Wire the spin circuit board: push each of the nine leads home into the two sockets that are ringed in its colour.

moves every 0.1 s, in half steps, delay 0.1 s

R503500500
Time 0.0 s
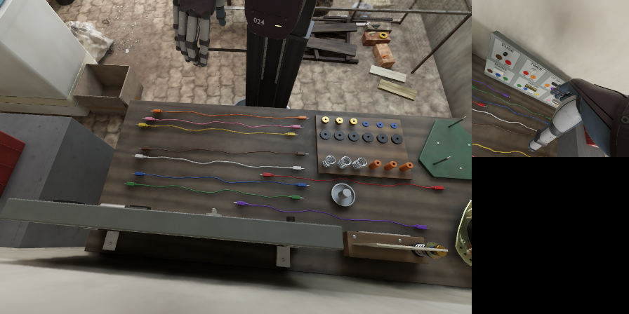C569 R488571330500600500465500406080t513490603i518589604m503590605r489590602l476588586e456532408

Rm500499500
Ri498500500m500484499r500491501l500498501
Ri496500500m500463488r500464495l502480506
Ri496500500m501453468r502446473l505455497
Ri497500500m502464463r502456456l506448473
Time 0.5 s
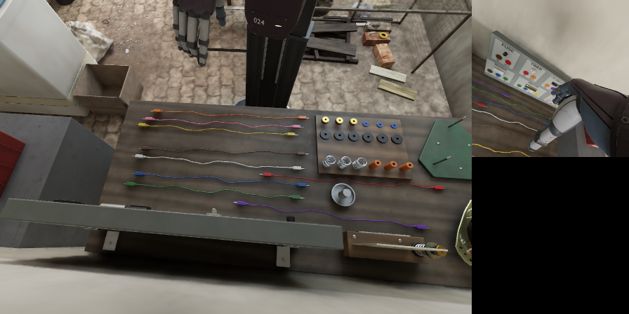C569 R488571330500600500465500406068t513490603i514589604m504553593r489554597l478566591e456533408

Rm502483472l504466460
Rm501496488
Rm500499494l500500487
Rm500500496r500500498l501500498
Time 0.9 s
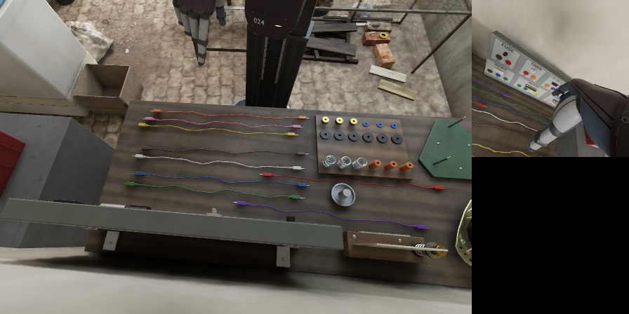C569 R488571330500600500465500406060t513489603i513589604m505537565r491533559l482532552e456533408

Rr500500498l500500498 B500500506
Rl500501498 B501500520
Rr500500498 B503500538
B504499552
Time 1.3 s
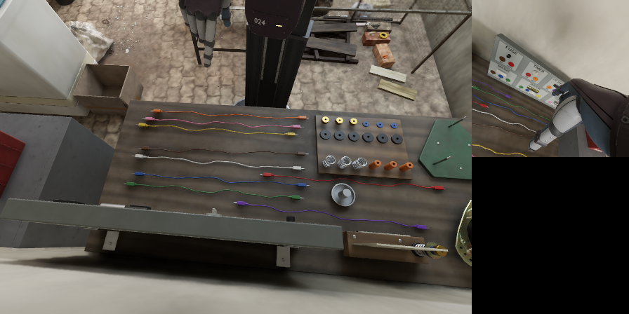C569 R494571328500600500471500404060t513489603i513589604m505537562r491533557l482533550e457533403

B505499560
Rr500501499 B505499560
B504500553
B503500540
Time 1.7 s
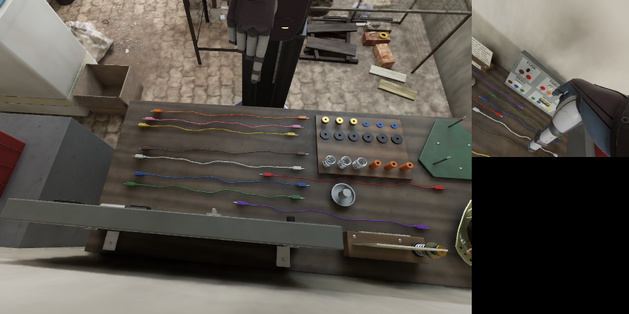C569 R512572320500600500488500401060t513489603i513589604m505537562r491534556l482533550e463533388

B502500522
hold
hold
hold
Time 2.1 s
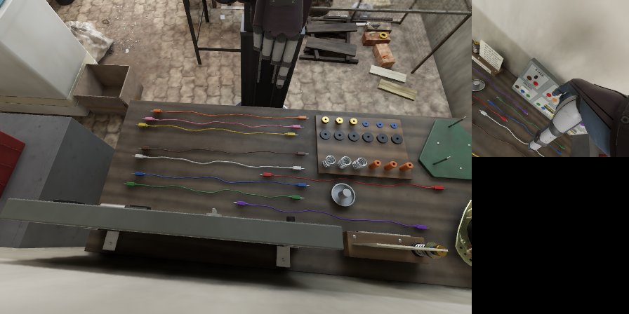C569 R517571319500600500492500400060t513489603i513589604m505537562r491534556l482533550e465533385

hold
hold
hold
R502508493500502503500
R494530476502506509500
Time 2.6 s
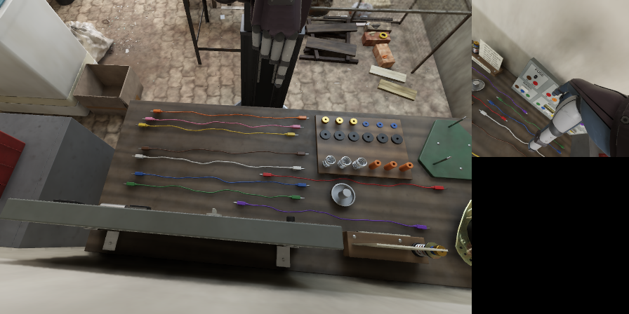C569 R516572319500600500491500400060t513489603i513589604m505537562r491534556l482533550e465533385

R488562451508510517500
R482596433510512526500e533534426
R478626423511514533500e539552410
R474650421511512539500e550568403
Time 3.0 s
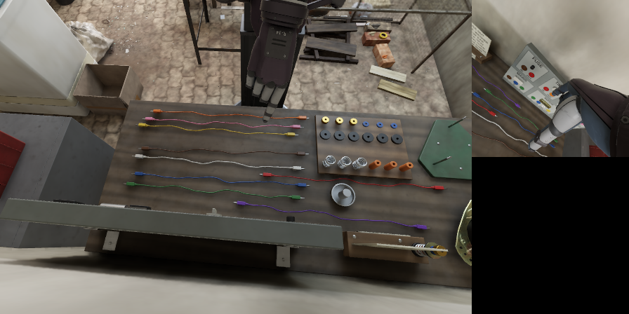C569 R512591306482598508482505402060t513489603i513589604m505537562r491534556l482533550e472540370

R476664430508508544500e561584404
R481670444506504548500e563596409
R489668458505498547500e566606421
R498658474504492543500e561608436
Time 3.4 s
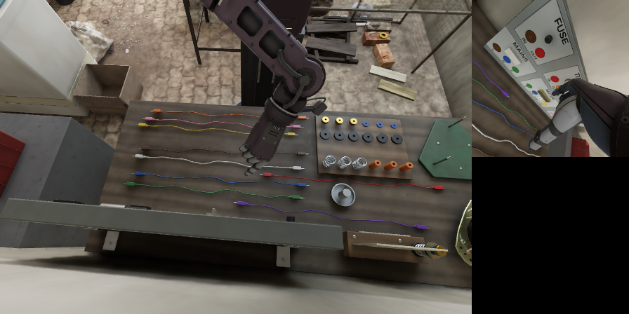C569 R506626293452586515477504403060t513489603i513589604m505537562r491534556l482533550e485559351

R505638487501488537500e554600453
R509608498499488528500e545582469
R511576503498490518500e533558483
R508542503498492510500e519534491
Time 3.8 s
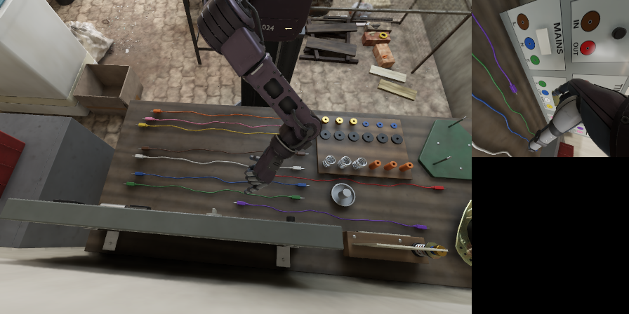C569 R507650291433574511485501401060t513489603i513589604m505537562r491534556l482533550e495577344

R504516504498496504500e507514496
Re501504499
hold
hold
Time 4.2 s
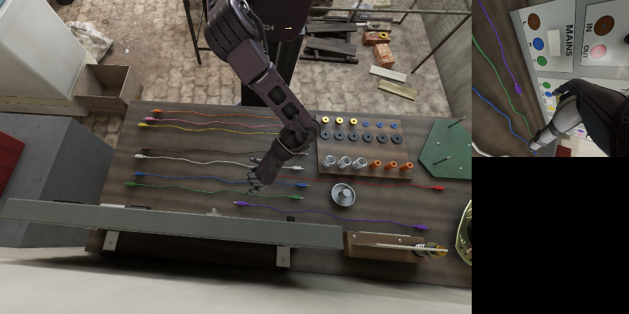C569 R507652291432573509486500401060t513489603i513589604m505537562r491534556l482533550e496579343

hold
R501498501
R503498503
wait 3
R500504494t500511501i500489501
R501514483
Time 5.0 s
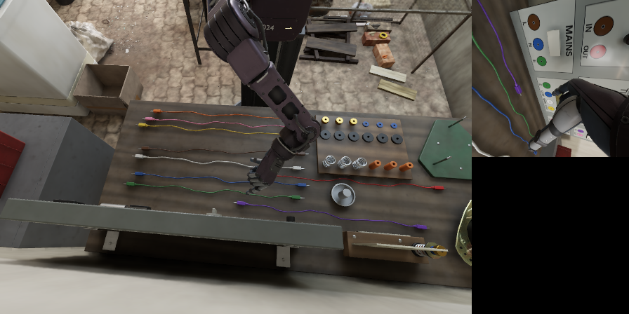C569 R507652291432573509486500401057t513492604i513586605m505537562r491534556l482533550e496579343

R499530463t500514501i500486501e500554489
R498544448t500512500i500487500e502580487
R495558445t500512500i500487500e506596492
R495566450t500512500i500488500
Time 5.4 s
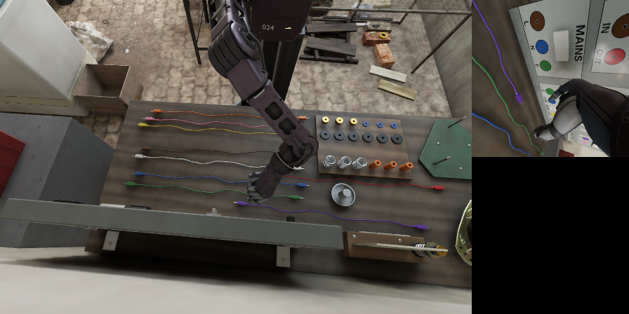C569 R507662281432573510486501401031t513508605i513568605m505537562r491534556l482533550e497595341

R494562470499500501500t500511500i500488500e517586504
R495552488t500509500i500495500e504568507
R494538500t500508500i500495500e498548504
R496524501t500504499i500493499r500500499
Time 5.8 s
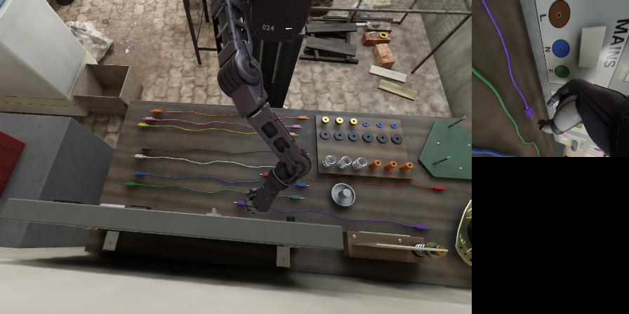C569 R505673277432572510486500401015t513520605i513559605m505537562r491534556l482533550e499609342

R500510503t502520494i503475492m500500498r500500498l500500498
R501502501t501509498i501491498m500500499r500500499l500500499
Rt502522492i503482492m500500498r500500498l501500498
Rt499491503i498514504m500500501r500500501l501500501
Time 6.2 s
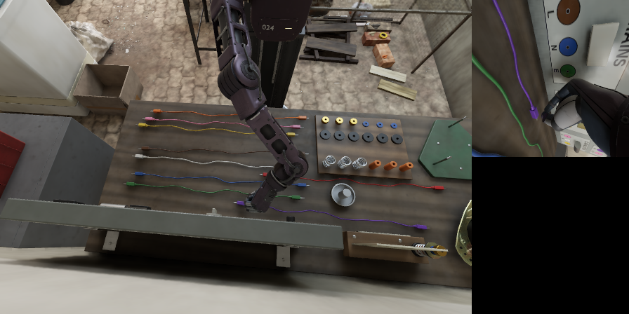C569 R505674277431572510486500401000t514533602i516543602m505537561r491534554l482533549e499611343

hold
hold
R497510503m500500501
R491522502i499501500e488524505
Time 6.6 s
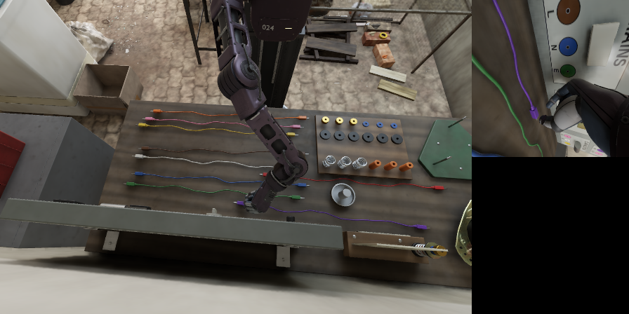C569 R505675277431572510486500401010t513523605i513555605m505537562r491534555l482533550e499611343

R489528502500498497500e486532502
R491528502t500507500i500495500e487530507
R497522503t500506500e498526507
R501516501t500506500e505520506
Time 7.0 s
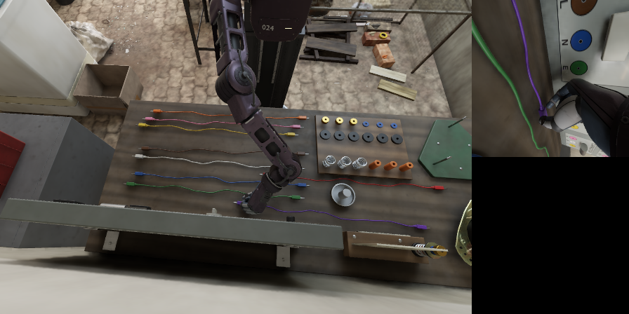C569 R503681277432573509487500401004t513527605i513552605m505537562r491534555l482533550e497618344

R501506501t500506500i501495500e503510503
Ri500495500
Rt500502500i500497500
Rt501506498i501494498m500500499r500500499
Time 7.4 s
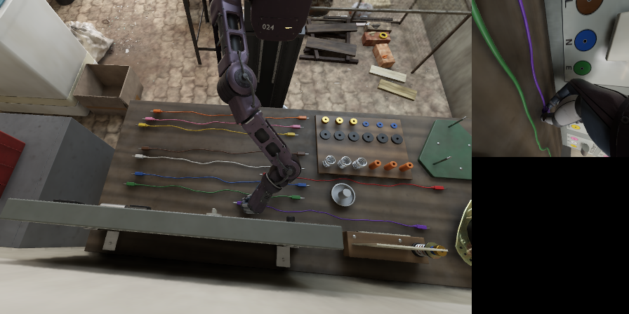C569 R503682277432573509487500401001t512529605i513551606m505537562r491534555l482533550e498619344

R500496503t501510496i502490496m500500497r500500497l500500498
R500486503
R501468501t501510497m500500497
R501456501t501507498i501494498m500500497r500500498l500500498
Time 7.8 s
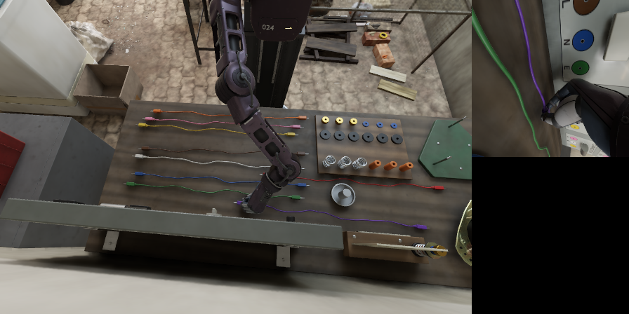C569 R503679277432573509487500401000t512530605i514550605m505537560r492534553l482533548e496616343

R501458501r500500498e489462491
R501470501m500500498l500500498e499466493
R501482501r500501499l500501499
hold
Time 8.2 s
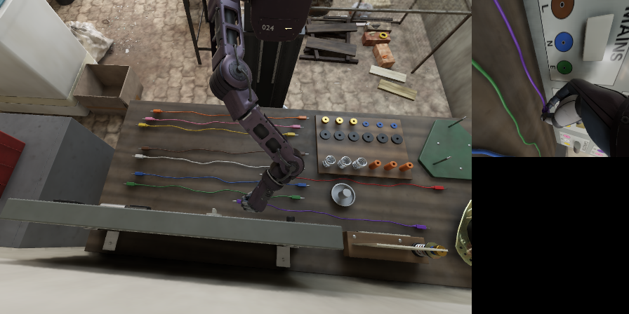C569 R503672277432573509487500401001t512530605i514550605m505537557r492534551l482533546e494610342

hold
hold
R501486501t501511497i501490497
R497472503501498501500t501513496i501488496m500500498r500501498l500500498e493470495
R477456505505492506500i502487496e471452494
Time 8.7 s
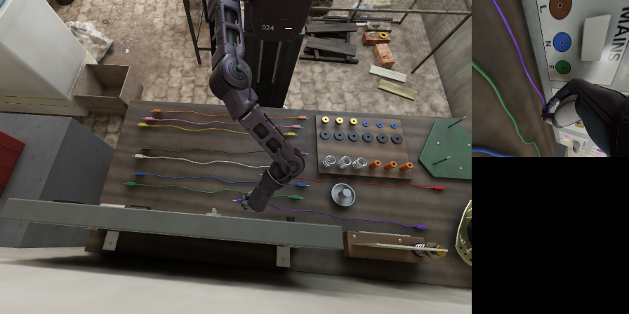C569 R503670277432573509487500401000t512531605i513550606m505537557r492535551l482534546e493607342

R454446509512486510500m500500498l500501498e449442495
R432446511518478514500t502512496m500500498r500501498
R416452512523472517500t502513495i502486495l500501499
R413460515527470521500t502512496i502487496m500501498
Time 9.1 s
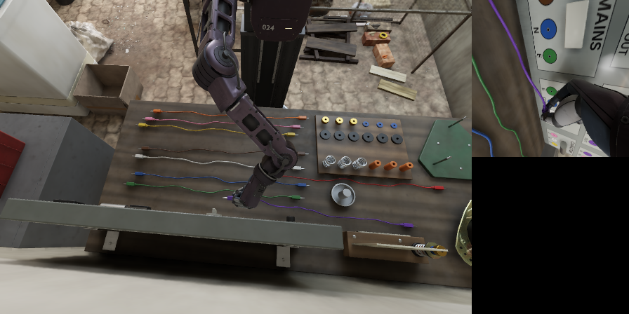C569 R491660278425566507500510400000t512531605i514550606m506537554r492536548l481535544e479595342

R419466515530466524500
R429470514530464524500e445458517
R433472513530464524500
R437476511530466524500
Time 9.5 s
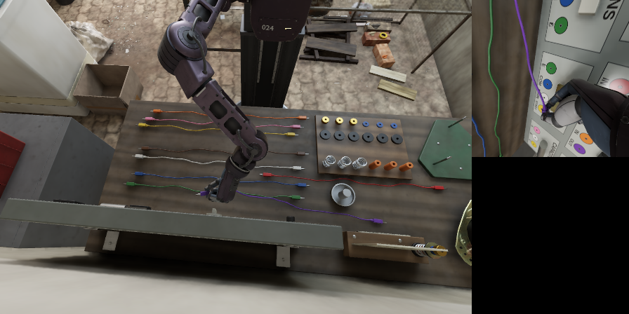C569 R473652281414552499521533408000t512531605i514550606m506538553r492536548l481535543e465586346

R441478513530466524500
R443478512530464524500
R444478513530464524500e449492525
R444478513530466524500e443500530
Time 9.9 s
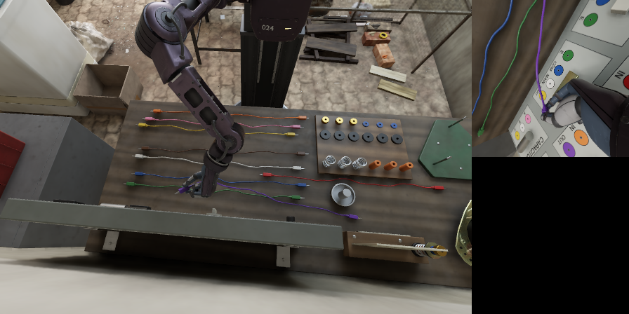C569 R460648282409538485536556425000t512531605i514550606m506538553r492536548l481535543e455582351

R441478513530464524500e446500530
R440478512530464524500e448500534
R439476513530464524500e446508536
R433474515531464525500e446506541
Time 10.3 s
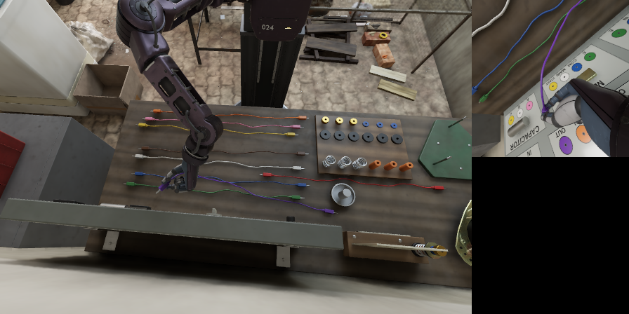C569 R447643284409527468540577451000t512531605i514550606m506538553r492536548l481535543e444582358

R426470514530464524500e447502546
R419466512529466523500e450506546
R412464507527466524500e454510545
R410466496525470521500
